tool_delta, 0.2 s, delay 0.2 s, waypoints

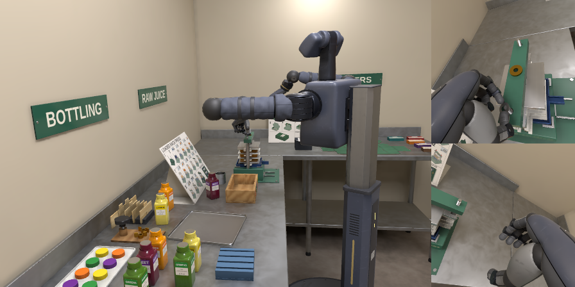R 341 247 2004, 0 100 0, -90 0 43, 52, tips 15 13 124, 21 80 125, 4 80 125, -13 81 122, -27 83 109. L 150 344 1761, 23 97 9, 34 0 -94, 6, tips 17 -32 106, 18 -61 109, 7 -44 68, -10 -41 60, -22 -41 55. Base. Camera 1414, -1 21 98, 100 5 0

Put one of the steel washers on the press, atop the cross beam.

R500500500500500499501t500500500i500499500r500500500l500500500 L501500502499490500496t500498499i501506497m500500499r500500500l500500500 B500500500
